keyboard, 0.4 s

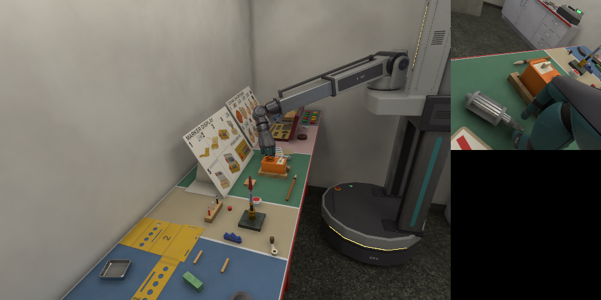R 185 581 1091, 13 99 0, 5 0 -100, 5, tips 15 30 122, 16 65 123, 7 36 87, -8 31 78, -18 32 70. Base. Camera 1413, -4 43 90, 100 9 0

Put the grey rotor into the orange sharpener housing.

> d2 f10 x1
